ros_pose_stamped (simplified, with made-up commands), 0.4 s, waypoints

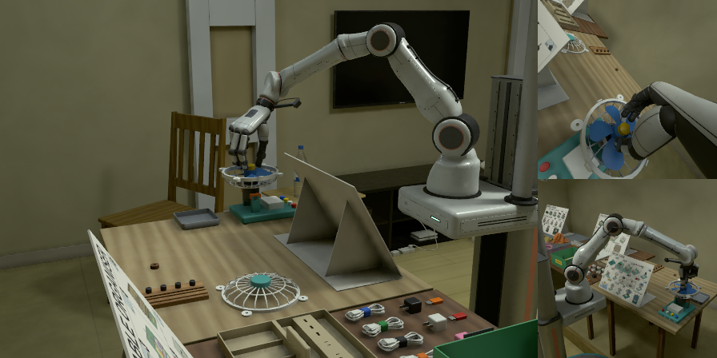R 588 -382 193, 5 0 -100, 89 44 4, 48, tips 22 32 177, 33 101 178, 9 101 178, -14 57 94, -30 55 85. Base. Camera 1097 1403 631, -29 -92 -26, -95 31 -1
pose: {position: {x: 0.5884, y: -0.3817, z: 0.1931}, orientation: {x: 0.527, y: 0.850, z: 0.013, w: 0.020}}
gripper: {position: 0.0477}
thumb: {thumb_x: 0.0218, thumb_y: 0.0317, thumb_z: 0.1766}
index: {index_x: 0.0333, index_y: 0.1005, index_z: 0.1783}
middle: {middle_x: 0.0092, middle_y: 0.1010, middle_z: 0.1780}
ring: {ring_x: -0.0137, ring_y: 0.0569, ring_z: 0.0937}
little: {little_x: -0.0303, little_y: 0.0553, little_z: 0.0850}
base: {forward: 0.0000, left: 0.0000, turn_left: 0.000}

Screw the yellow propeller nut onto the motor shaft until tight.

pose: {position: {x: 0.5884, y: -0.3835, z: 0.1913}, orientation: {x: 0.249, y: 0.968, z: 0.019, w: 0.005}}
gripper: {position: 0.0479}
thumb: {thumb_x: 0.0219, thumb_y: 0.0312, thumb_z: 0.1764}
index: {index_x: 0.0333, index_y: 0.1007, index_z: 0.1779}
middle: {middle_x: 0.0092, middle_y: 0.1012, middle_z: 0.1774}
ring: {ring_x: -0.0138, ring_y: 0.0566, ring_z: 0.0938}
little: {little_x: -0.0298, little_y: 0.0553, little_z: 0.0846}
base: {forward: 0.0000, left: 0.0002, turn_left: 0.000}
